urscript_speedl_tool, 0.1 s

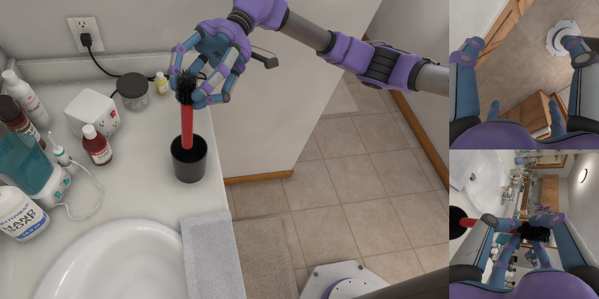R -32 484 430, -49 19 -85, -68 -69 24, 36, tips 0 -26 177, 29 -2 178, -3 30 178, -26 1 177. L 382 528 -340, 0 100 0, -18 0 98, 195, tips 0 110 179, 110 0 179, 0 -110 179, -110 0 179. Camera 1727, 7 85 53, 100 -8 0

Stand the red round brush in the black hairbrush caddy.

speedl(in_tool([-0.049, -0.053, 0.000, 0.00, 0.00, 0.00]), a=5) # right
rq_move(228) # right
set_thumb([0.000, 0.000, 0.000]) # right
set_index([0.000, 0.000, 0.000]) # right
set_middle([0.000, 0.000, 0.000]) # right
set_ring([0.000, 0.000, 0.000]) # right
speedl(in_tool([0.000, -0.001, 0.000, 0.00, 0.00, 0.00]), a=5) # left
rq_move(0) # left
set_thumb([0.000, 0.000, 0.000]) # left
set_index([0.000, 0.000, 0.000]) # left
set_middle([0.000, 0.000, 0.000]) # left
set_ring([0.000, 0.000, 0.000]) # left
